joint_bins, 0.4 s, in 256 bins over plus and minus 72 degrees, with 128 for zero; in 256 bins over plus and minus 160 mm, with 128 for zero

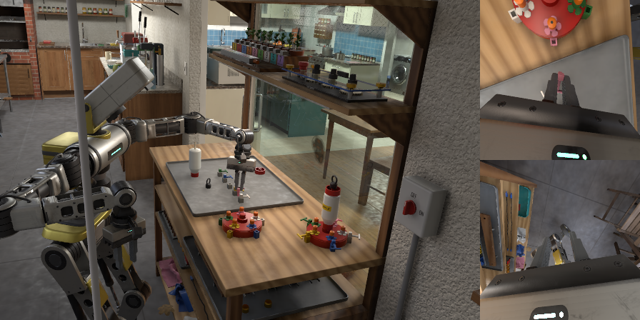R joints 102 93 -98 130 -88 94 -113, 297 -362 102, 0 0 -100, -50 -87 0, 37. L joints 93 42 -91 75 -78 86 -62, 531 230 103, -2 -19 -98, -100 7 1, 11. Torso joints 419. Base. Camera 736 -1314 796, -12 93 -35, 99 15 5

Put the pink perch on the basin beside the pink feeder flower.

128 128 128 128 128 128 128 85 124 116 127 125 123 117 160 0 128 128 128 128
